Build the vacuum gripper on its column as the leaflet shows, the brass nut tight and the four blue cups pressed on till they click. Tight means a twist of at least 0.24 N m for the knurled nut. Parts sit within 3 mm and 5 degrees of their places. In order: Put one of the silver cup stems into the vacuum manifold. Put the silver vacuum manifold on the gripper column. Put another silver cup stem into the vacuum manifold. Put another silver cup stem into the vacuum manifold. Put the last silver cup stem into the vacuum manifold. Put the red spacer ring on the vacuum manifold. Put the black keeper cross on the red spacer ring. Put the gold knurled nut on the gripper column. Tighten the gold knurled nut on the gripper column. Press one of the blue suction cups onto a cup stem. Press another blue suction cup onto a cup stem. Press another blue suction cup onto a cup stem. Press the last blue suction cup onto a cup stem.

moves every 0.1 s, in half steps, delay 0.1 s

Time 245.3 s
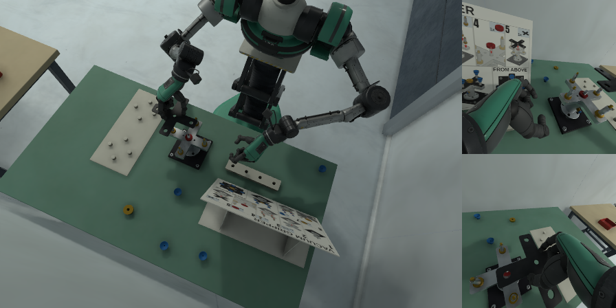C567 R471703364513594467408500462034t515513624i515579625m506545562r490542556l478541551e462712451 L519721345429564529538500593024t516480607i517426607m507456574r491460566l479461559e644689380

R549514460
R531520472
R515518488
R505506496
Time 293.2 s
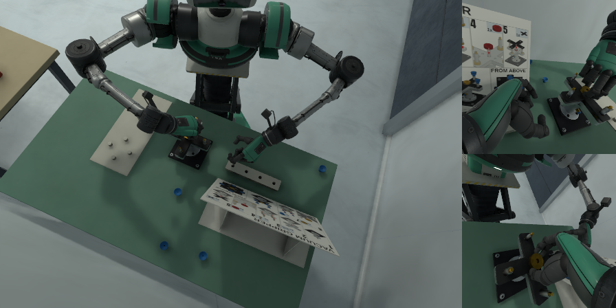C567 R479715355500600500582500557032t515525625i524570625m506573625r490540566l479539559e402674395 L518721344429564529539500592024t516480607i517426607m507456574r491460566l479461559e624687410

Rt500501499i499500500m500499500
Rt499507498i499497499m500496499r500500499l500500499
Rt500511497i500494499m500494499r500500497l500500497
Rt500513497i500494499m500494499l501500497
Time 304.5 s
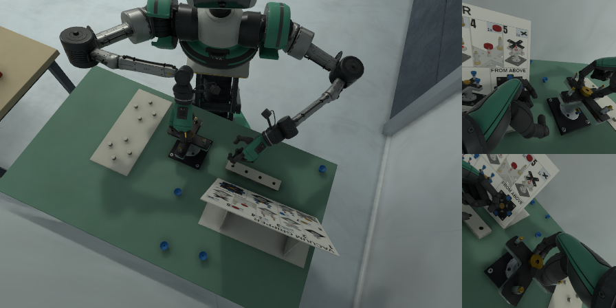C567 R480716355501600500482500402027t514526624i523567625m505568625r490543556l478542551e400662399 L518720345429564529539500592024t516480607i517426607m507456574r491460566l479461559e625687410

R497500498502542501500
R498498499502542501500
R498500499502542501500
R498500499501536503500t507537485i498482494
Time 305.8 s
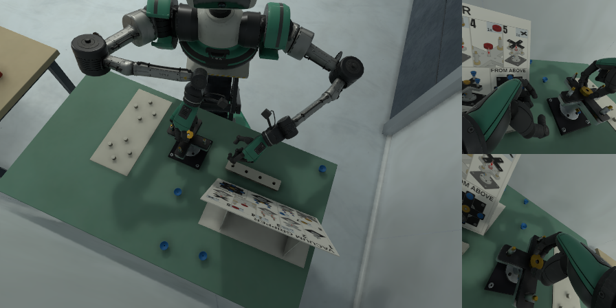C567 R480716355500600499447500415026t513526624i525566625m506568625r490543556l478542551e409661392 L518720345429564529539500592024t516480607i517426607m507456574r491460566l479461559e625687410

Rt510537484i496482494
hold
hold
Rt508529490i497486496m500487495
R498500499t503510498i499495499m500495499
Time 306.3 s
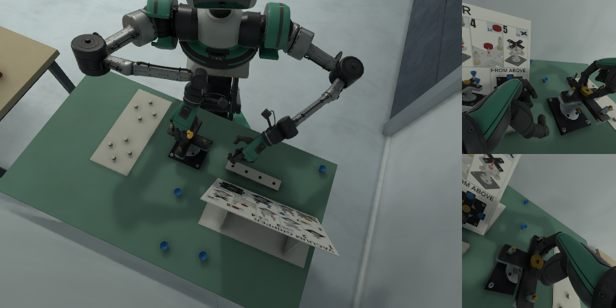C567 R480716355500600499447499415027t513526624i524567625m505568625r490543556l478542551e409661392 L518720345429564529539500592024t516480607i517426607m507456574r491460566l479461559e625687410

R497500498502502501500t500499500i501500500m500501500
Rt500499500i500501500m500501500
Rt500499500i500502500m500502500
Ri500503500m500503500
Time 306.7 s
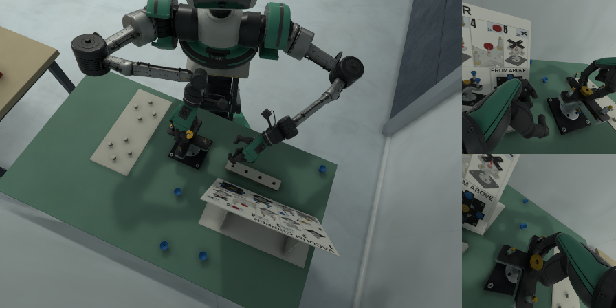C567 R479716355500600500447500415032t513522625i524568625m506570625r490543556l478542551e409661392 L518721344429564529539500592024t516480607i517426607m507456574r491460566l479461559e625687410

Rt501495499i500506500m500506500r500499502l500499501
Rt502496499i500504500m500504500r500497503
Rt502497500i499502500m501501500r500498506l501498505
Rt501500500r500499504l501499504
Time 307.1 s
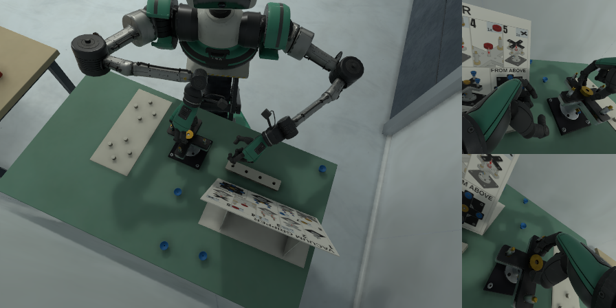C567 R479716355500600500447500415040t514518624i524573625m506574625r490540559l478540553e409661392 L518721344429564530539500592024t516480607i517426607m507456574r491460566l479461559e625687410

R500500500500492500500
R500500500500454500500t500502500r500501504l501499503
R500500500501414498500r500500504
R497498501501392498500r500501503l500499502e416522575
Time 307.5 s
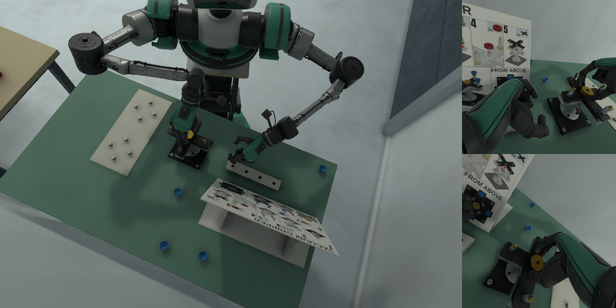C567 R480716355500600501474501403038t515520624i524573625m507573625r490540564l479539557e402663397 L518721344429564530539500592024t516480607i517426607m507456574r491460566l479461559e625687410

R497498501500386500500r500500502l500500502
R499498502498388499500
R500498500498392499500e454520559
R498498499499396497500
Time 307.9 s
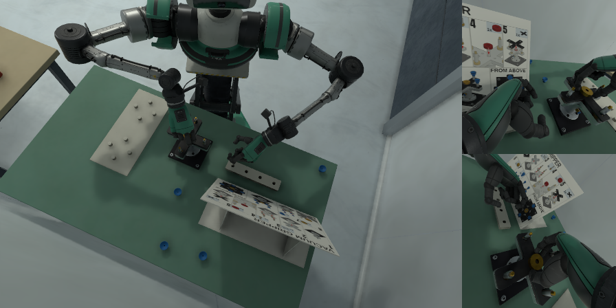C567 R479716355499600501551501414038t515520624i524573625m507573625r490540566l479539559e389668411 L518721345429564529539500592024t516480607i517426607m507456574r491460566l479461559e625687410

R498498499501400498500
R500498500501400498500
R500498500501398498500
R501498498501394498500
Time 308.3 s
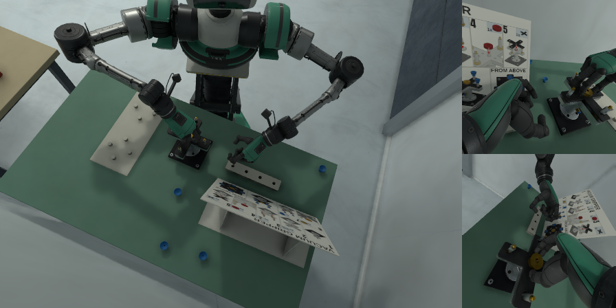C567 R479716355498600500595502468038t515520624i524573625m507573625r490540566l479539559e389672410 L518720345429564529539500592024t516480607i517426607m507456574r491460566l479461559e625687410

R501498498502390497500e543516442
R502498501502386497500t500504500i500496500m500496500
R502498501501384498500i500495500
R502500501501402498500t500504500i500495500m500495500e565506437
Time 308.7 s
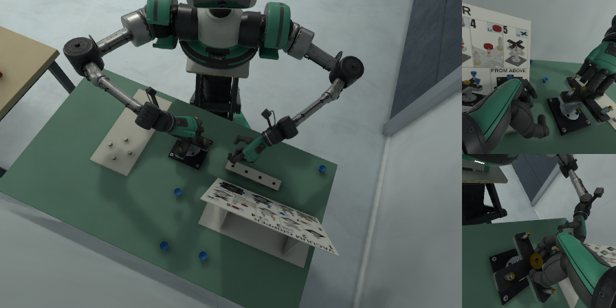C567 R479716355500600499589500546033t515523624i524571626m507571625r490540566l479539559e399675398 L518721344429564529539500592024t516480607i517426607m507456574r491460566l479461559e624687410

R502498501502444501500t500503500i500500499m500495500
Ri500498499m500499499
R499498502t501518495i499490498m500493497r500500498l500501498
R499500502500500500500t502527492i498486497m499489496r500500497l501500497
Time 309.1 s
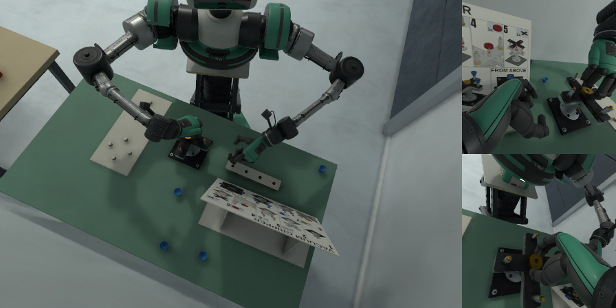C567 R480716355500600500575500566030t515524624i524569625m506569625r490540566l479539559e404675393 L518720344429564529539500592024t516480607i517426607m507456574r491460566l479461559e625687410

Rm499489496r500500497l501500497
R499498502t503526492i498486497m499488496r500500497l501501497
Rr500500497l500500498
Ri499486496m500488496r500500497l500500498
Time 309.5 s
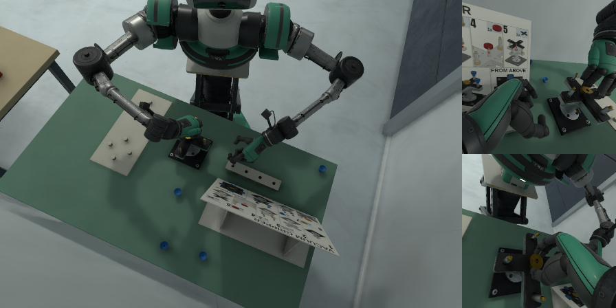C567 R479716355500600500575500566028t514525624i523568626m505568625r490540562l479540555e404675393 L518721344429564530539500592024t516480607i517426607m507456574r491460566l479461559e625687410

Rr500500497l500500498
Rt504528490i498485495l500501498
R499500502500506500500t505532488i497484495m500486494r500501497l500501498
R499500502500522500500t505535486i497482494m500485493
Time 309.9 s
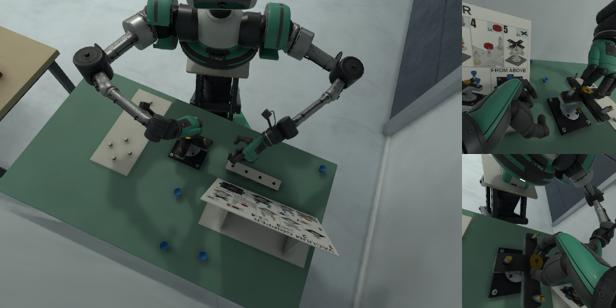C567 R480716355500600500576500565027t514525624i524568625m506568625r490541558l479540552e404675393 L518721344429564530539500592024t516480607i517426607m507456574r491460566l479461559e625687410

R499498502500534500500t505529490i498485496m500487495l500501499
R500498500500540500500r499501499l500501499
R500500500500542500500t507533487i497483495m500485494
R500500500498544499500t509536485i497482494m500483493
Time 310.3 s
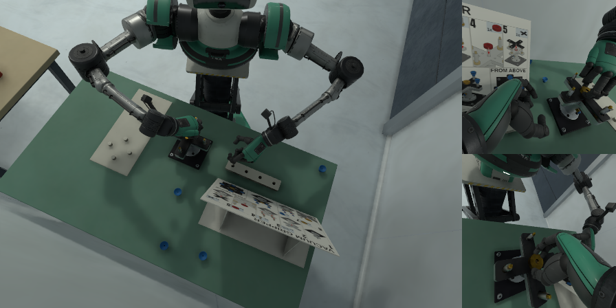C567 R479716355500600501590500543027t511526624i525567625m506568625r490542557l478541551e399675398 L518720345429564530539500592024t516480607i517426607m507456574r491460566l479461559e625687410

R501500498498542499500r500501499l500501500e472492530
R501498498500542500500
R501498498500538500500t512536485r500501499
R501500498500530500500
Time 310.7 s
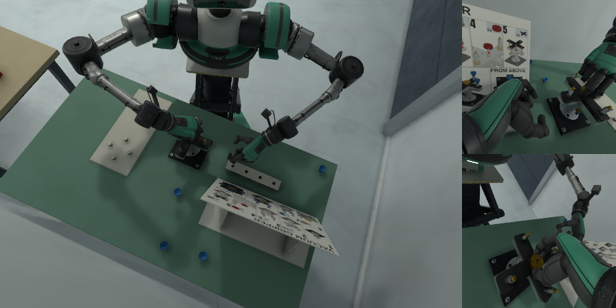C567 R479716355500600501599500515026t510526624i525566625m507568625r490543556l478542551e394674403 L518720345429564529539500592024t516480607i517426607m507456574r491460566l479461559e624687410

R501500498498520499500
R501500498499516502500
R501498498499514502500t514536485
R501500498500496500500
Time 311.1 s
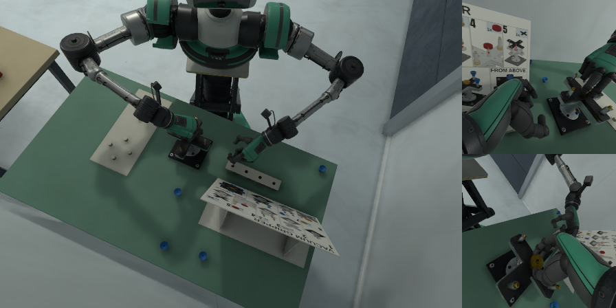C567 R479716355500600500600500503026t510526624i526566625m507568625r490543556l478542551e392674405 L518720345429564529539500592024t516480607i517426607m507456574r491460566l479461559e624687410

Rt515536485i495482494
hold
Rt515536484
hold
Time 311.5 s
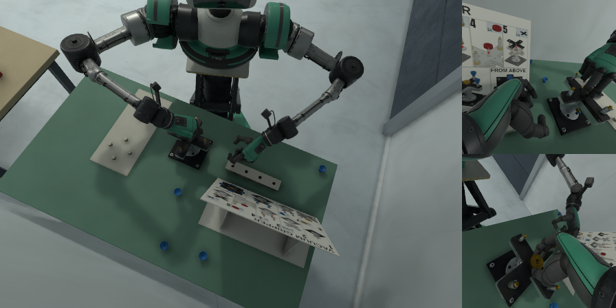C567 R479716355500600500600500508027t512526624i524567625m507568625r490543556l478542551e393674405 L518720345429564529539500592024t516480607i517426607m507456574r491460566l479461559e625687410

Rt509525492i498488497m499488496
R500498500t501506499i500497499m500497499
Rt498499500i500501500m500501500
Rt498499500m500501500
Rt499499500i499502500m500502500
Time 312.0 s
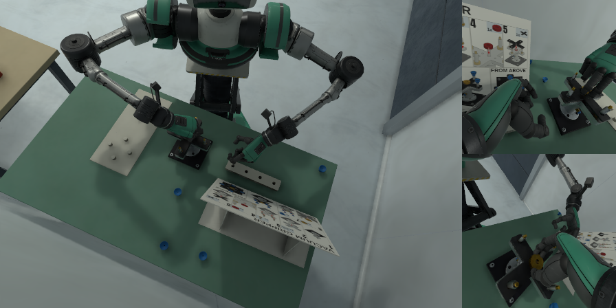C567 R479716355500600500600500508030t512524624i525568625m507570625r490543556l478542551e393674405 L518721344429564529539500592024t516480607i517426607m507456574r491460566l479461559e625687410

Rt500499500i500502500m500502500
Rt501493500i500507500m500506500r500499502l500499501
Rt502491500i499511500m500509500r500497503l501498505
Rt502493500i499507500m500506500r500498506l500499503
Rt502497500r500499504l501498505
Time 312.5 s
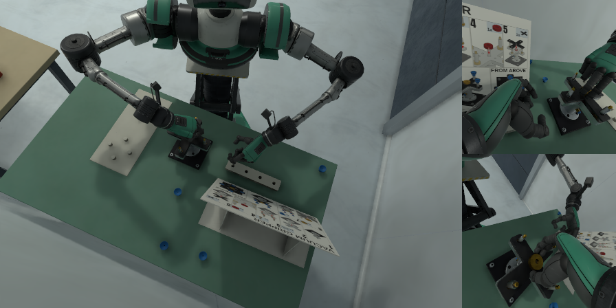C567 R479716355500600500600500507047t513516624i524578626m507578625r490541559l478541554e393674405 L518721344429564529539500592024t516480607i517426607m507456574r491460566l479461559e625687410

Rl501499504
Rt501500500r500500502
Rr500500502
Rr500500502l500500502
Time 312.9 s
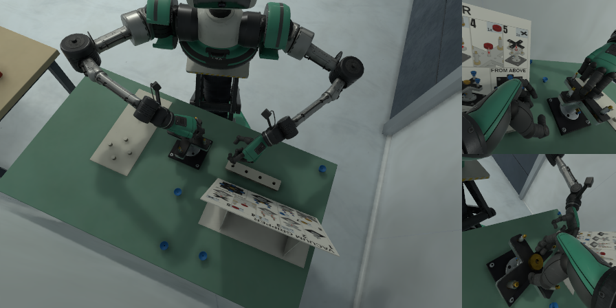C567 R479716355500600500600500507049t515515624i524579626m507579625r490540564l479539559e393674405 L518721344429564529539500592024t516480607i517426607m507456574r491460566l479461559e625687410

Rr500500502
R500486500r500500502
R499466502r500500502
R499446502
R500436500
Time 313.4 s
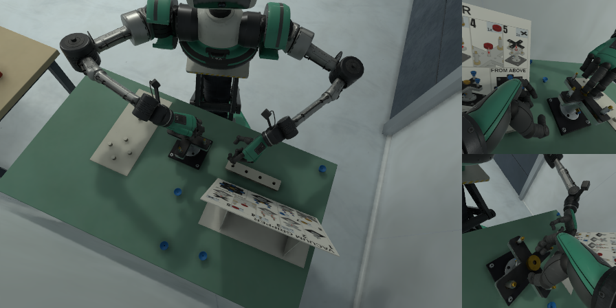C567 R479710355500600500600500507049t515515624i524579626m507579625r490540566l478539560e393672405 L518721344429564530539500592024t516480607i517426607m507456574r491460566l479461559e625687410

R500450500
R500476500
hold
hold
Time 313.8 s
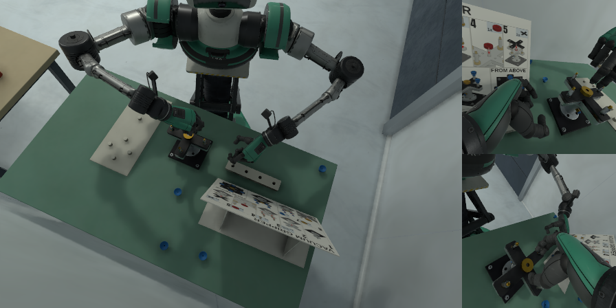C567 R479703355500600500600500507049t515515624i524579626m507579625r490540566l478539560e394670404 L518721344429564530539500592024t516480607i517426607m507456574r491460566l479461559e625687410

hold
Rt500499500i499502500m500498499
Rt500492501i498510501m499485493
Rt500482501i495519501m499469474
Rt500477499i494522499m499470463
Rt501482498i494515497m502483460
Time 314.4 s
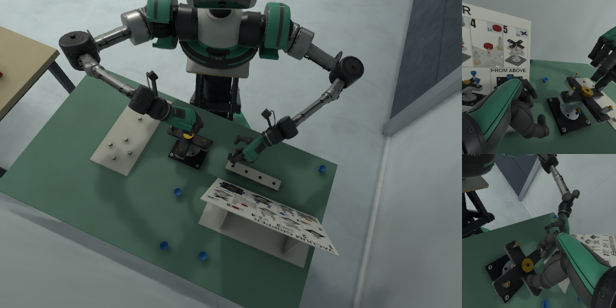C567 R479703355500600500600500507058t515502626i520595627m504553607r490540566l478539560e394670404 L518721344429564529539500592024t516480607i517426607m507456574r491460566l479461559e625687410

Rm501494479
Rt500496499m500498492
Rm500500496
hold
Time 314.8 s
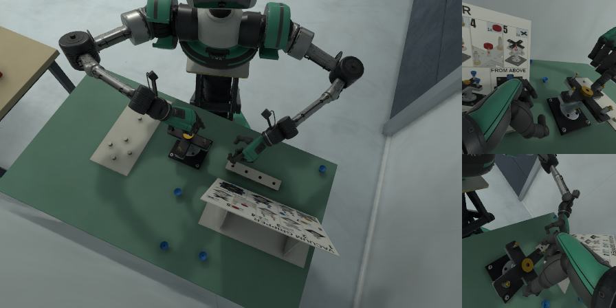C567 R479703355500600500600500507071t515488623i515605624m506543578r490540566l478539560e394670404 L518721344429564529539500592024t516480607i517426607m507456574r491460566l479461559e625687410

Rt500501500i500499500
R495498492500506496500t500506501i500494501
R493498481503514492500t500511501i500489501e496496507
R488498467504522490500t500515501i500485501
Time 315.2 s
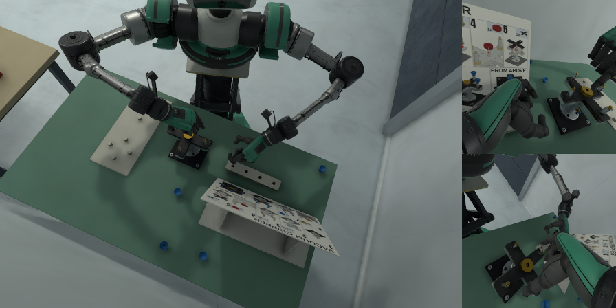C567 R479703354502600501600498504065t515492624i515600625m506543575r490540566l479539560e393671405 L518721344429564529539500592024t516480607i517426607m507456574r491460566l479461559e624687410

R484498457503528488500t500513500i500487500
R483500452505532484500t500512500i500487500
R481496451506536483500t500513500i500488500
R484498454505536484500t500508500i500494500m500500499r500500499l500500499
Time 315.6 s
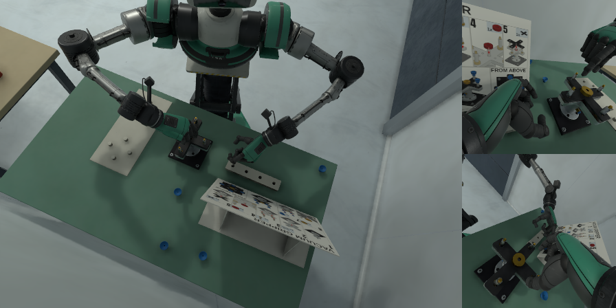C567 R476703345512599503598489484039t515509624i515583625m506543575r490540566l479539560e392672407 L518721344429564530539500592024t516480607i517426607m507456574r491460566l479461559e624687410

R485500460505536484500t500499500i500499500r500499500l501500500
R486502463505536484500t500502500i500498500r500500501
R487506461505536484500t500503500r500500501
R485510460505534484500m500500501
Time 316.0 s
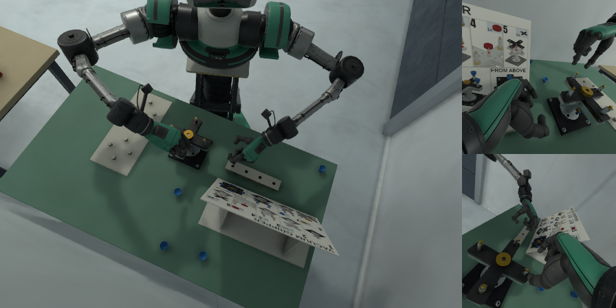C567 R473703337524597503589480458032t515514624i515578625m506544574r490540566l479539560e390674409 L518720344429564529539500592024t516480607i517426607m507456574r491460566l479461559e624687410

R484512457505534484500t500509499i500491499m500500499r500500499l500500499e491504511
R483514456505536484500t499500500i499500500m500500501l500499500e494502510
R482516453505536484500t500499500e495506508
R483514452503536483500m500500501e497504505
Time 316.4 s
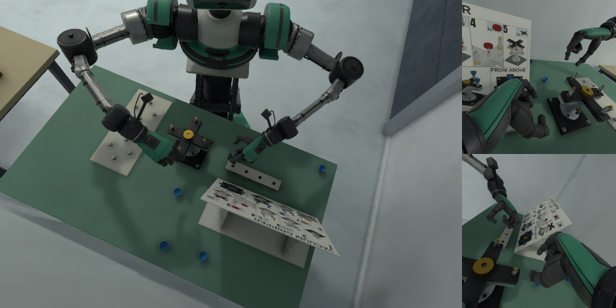C567 R471705327535594500573473437025t515519624i515574625m506543574r490540566l479539560e388675411 L518720344429564529539500592024t516480607i517426607m507456574r491460566l479461559e624687410

R482526453505536484500i500501500
R482524449505536484500l500501500
R482528446505536484500
R483532444505536484500
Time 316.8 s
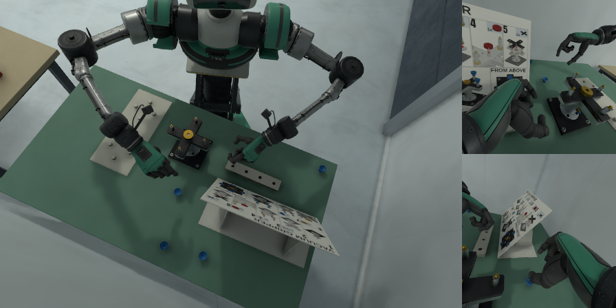C567 R467710317545589493551469420028t515517624i515576625m506543575r490540566l479539560e389677410 L518720344429564529539500592024t516480607i517426607m507456574r491460566l479461559e625687410

R481532443505536484500
R483530447505534484500
R485530453505536484500e510490487
R484530454505536484500e511482486
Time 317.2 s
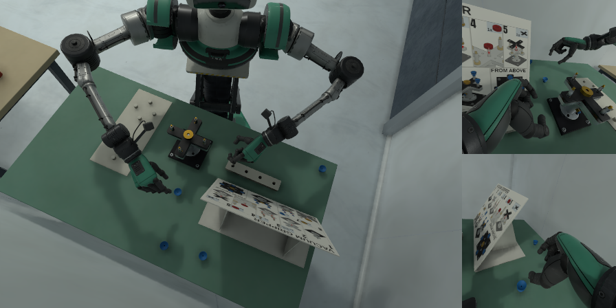C567 R464716305552584485525468409028t515517624i515576625m506543575r490540566l479539560e391677407 L518721344429564529539500592024t516480607i517426607m507456574r491460566l479461559e625687410

R485526455505536484500e515482479
R484530454505536484500
R486528451505536484500
R481534443505538484500
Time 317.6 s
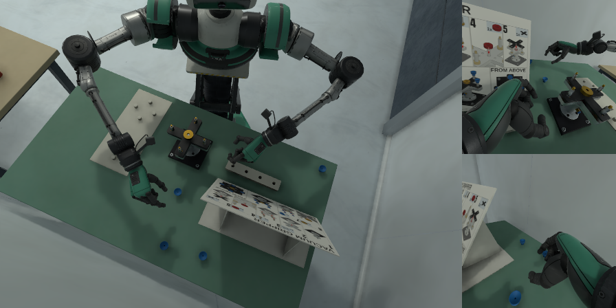C567 R461722295556579475498471404028t515517624i515576625m506543575r490540566l479539560e394676403 L518721344429564529539500592024t516480607i517426607m507456574r491460566l479461559e625688410

R480540438505538484500
R478540437505538484500
R482538439505538484500
R486534447505538484500
